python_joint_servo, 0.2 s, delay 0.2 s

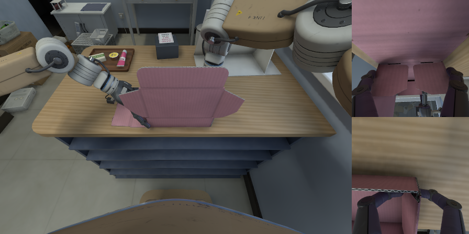R joints 106 -6 -126 51 -67 35 -120, 498 -116 879, 0 1 -100, 0 -100 -1, 24, tips 0 -21 129, 0 20 129. L joints 80 37 -80 89 -58 17 -36, 443 101 887, 1 -68 -73, 100 1 1, 126, tips 0 85 140, 0 -82 142. Torso joints 451. Base. Head 0 54. Camera 99 2 1310, 58 0 -82, 0 -100 0
right.servo_j([1.856, -0.103, -2.199, 0.897, -1.173, 0.603, -2.100])
right.gripper.move(0.024)
right.move_thumb(0.000, -0.021, 0.129)
right.move_index(0.000, 0.020, 0.129)
left.servo_j([1.390, 0.647, -1.398, 1.553, -1.009, 0.288, -0.632])
left.gripper.move(0.126)
left.move_thumb(0.000, 0.085, 0.140)
left.move_index(0.000, -0.082, 0.142)
torso.move(0.451)
base.move(0.000, 0.000, 0.000)
head.move(-0.001, 0.951)

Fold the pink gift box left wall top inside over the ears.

right.servo_j([1.856, -0.105, -2.201, 0.893, -1.174, 0.606, -2.102])
right.gripper.move(0.008)
right.move_thumb(0.000, -0.015, 0.127)
right.move_index(0.000, 0.011, 0.126)
left.servo_j([1.390, 0.646, -1.398, 1.551, -1.010, 0.290, -0.633])
left.move_thumb(0.000, 0.073, 0.145)
left.move_index(0.000, -0.063, 0.149)
